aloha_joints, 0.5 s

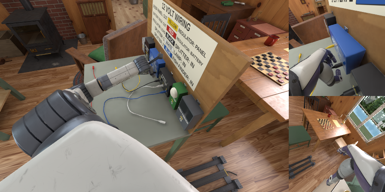R joints 10 117 23 86 115 -85 7, 429 -489 560, 0 0 -100, 100 0 0, 96, tips 15 -12 123, 21 106 124, 4 106 125, -13 107 122, -28 104 102. L joints 13 50 -14 103 19 -70 90, 583 432 76, 38 -23 -89, -52 -86 0, 14, tips 17 -27 106, 17 -68 107, 6 -43 72, -10 -40 62, -22 -40 56. Torso joints 712. Base. Head 44 52. Camera 104 52 616, 44 43 -79, 69 -72 0
[0.224, 0.880, -0.246, 1.794, 0.340, -1.218, 1.576, 0.14, 0.017, -0.027, 0.106, 0.017, -0.068, 0.107, 0.006, -0.043, 0.072, -0.010, -0.040, 0.062, -0.022, -0.040, 0.056, 0.182, 2.049, 0.395, 1.505, 2.003, -1.491, 0.120, 1.00, 0.015, -0.012, 0.123, 0.021, 0.106, 0.124, 0.004, 0.106, 0.125, -0.013, 0.107, 0.122, -0.028, 0.104, 0.102, 0.712, 0.000, 0.000, 0.000, 0.764, 0.908]

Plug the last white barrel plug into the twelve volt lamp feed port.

[0.141, 0.994, -0.151, 1.904, 0.439, -1.253, 1.593, 0.15, 0.017, -0.026, 0.106, 0.018, -0.068, 0.107, 0.006, -0.044, 0.074, -0.010, -0.039, 0.065, -0.021, -0.040, 0.059, 0.181, 2.047, 0.393, 1.508, 2.001, -1.489, 0.121, 1.00, 0.015, -0.012, 0.123, 0.021, 0.106, 0.124, 0.004, 0.106, 0.125, -0.013, 0.107, 0.122, -0.028, 0.104, 0.102, 0.713, 0.000, 0.000, 0.000, 0.764, 0.908]
